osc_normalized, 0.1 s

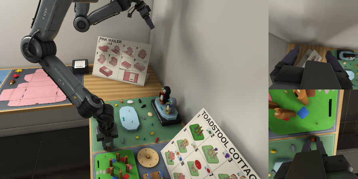R 91 -390 792, 0 0 -100, -99 -13 0, 23. L 410 252 1180, 56 0 -83, 0 -100 0, 94. Base. Camera 107 -920 1514, 15 79 -59, 99 -15 5

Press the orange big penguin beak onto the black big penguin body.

[0.000, 0.000, 0.000, 0.000, 0.000, 0.000, 1.00, 0.000, 0.000, 0.000, 0.000, 0.000, 0.000, -1.00, 0.000, 0.000, 0.000]
